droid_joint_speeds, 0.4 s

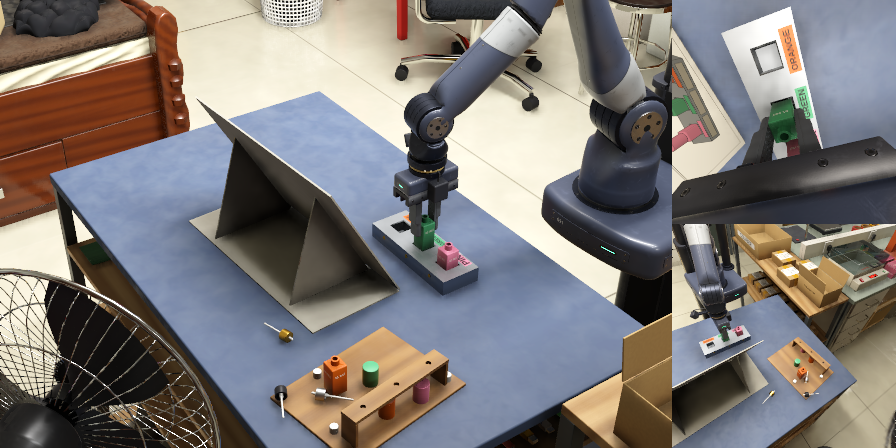R joints 18 34 98 1 48 77, 449 -123 75, 0 1 -100, -100 9 0, 27. Torso joints 432. Base. Camera 1508 997 1150, -50 -65 -57, -79 61 -1

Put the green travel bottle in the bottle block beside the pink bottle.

[0.00, 0.11, 0.02, -0.01, -0.13, 0.00, 1.00, 0.000, 0.000, 0.000, 0.000]
